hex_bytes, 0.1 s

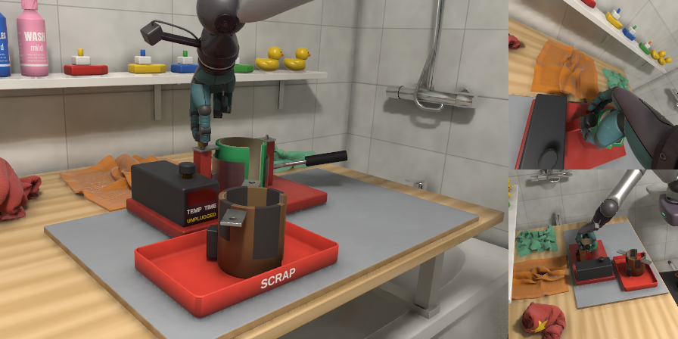R -85 166 831, 0 100 0, -21 0 98, 37, tips 15 20 124, 24 72 125, 6 73 126, -10 41 61, -22 40 55. Camera 324, 1 26 96, 100 -4 0

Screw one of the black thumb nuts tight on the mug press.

8017FA8048047F95969D88008008008008008008008008008008008007FD80080C
